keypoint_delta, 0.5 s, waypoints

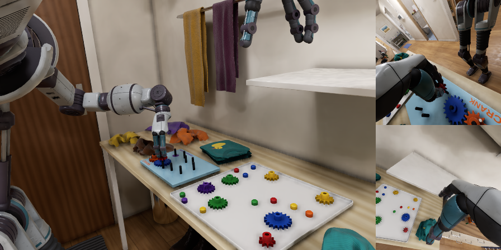R 182 -7 608, 0 100 0, 92 0 38, 119, tips 21 -14 152, 30 130 154, 6 130 155. L -147 419 1125, 1 100 -2, -6 2 100, 12, tips 22 -41 153, 34 -73 155, 9 -74 154. Camera 518, -2 26 96, 100 8 0

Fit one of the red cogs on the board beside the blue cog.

R501500500t500500500i500500500 L500502503498500486496500510t500491498i499505498m499506498
